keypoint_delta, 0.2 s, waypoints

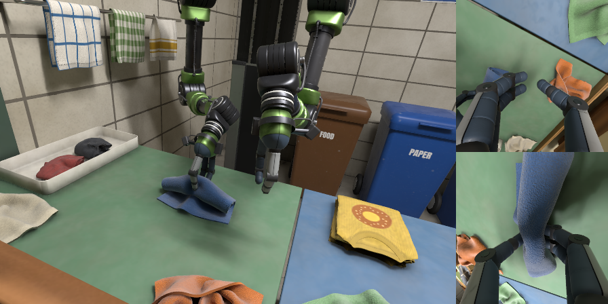R -52 407 627, -15 93 -33, 38 36 85, 15, tips 0 -15 144, 12 16 145, -12 17 145. L 100 273 451, 0 100 0, -2 0 -100, 16, tips 0 17 146, 12 -16 146, -12 -16 147. Base. Camera 1273, 4 43 90, 100 -8 0

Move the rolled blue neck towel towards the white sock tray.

R490474493506516539499501514t500506498i500495499m500495498 L500500500500500495500500504t500499500i500500501m500500500 B500500500
